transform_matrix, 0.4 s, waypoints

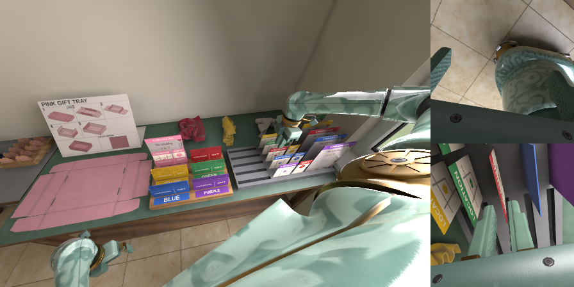R 328 -517 952, 0 0 -100, -93 37 0, 15. L 346 264 736, 0 0 -100, 0 -100 0, 110. Base. Head -32 48. Camera 113 -42 1434, 57 -35 -74, -53 -85 0
right matrix: -0.367 -0.930 0.001 0.328 -0.930 0.367 0.001 -0.517 -0.002 -0.001 -1.000 0.952; gripper: 0.015
left matrix: 1.000 0.000 0.000 0.346 0.000 -1.000 0.000 0.264 0.000 0.000 -1.000 0.736; gripper: 0.110
base: 0.000 0.000 0.000
head: -0.559 0.837

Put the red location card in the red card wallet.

right matrix: -0.367 -0.930 0.001 0.326 -0.930 0.367 -0.003 -0.534 0.002 -0.002 -1.000 0.946
